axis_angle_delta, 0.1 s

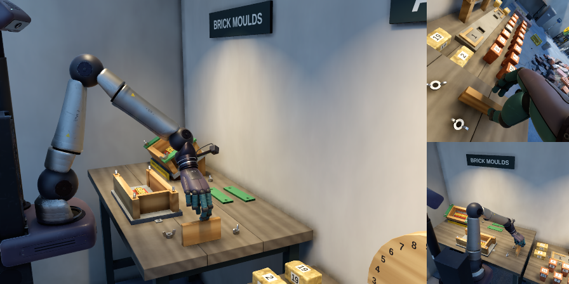R 432 -213 94, 0 0 -100, -5 -100 0, 31, tips 15 24 124, 24 70 125, 6 70 125, -10 40 66, -22 39 59. Base. Camera -68 -1269 575, 45 87 -22, 89 -46 -2

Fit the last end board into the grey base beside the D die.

position: 0.0 0.1 -0.6; gripper: 2.9; thumb: 0.0 0.2 0.0; index: 0.1 0.0 0.0; middle: 0.0 -0.1 0.0; little: 0.0 0.0 0.0
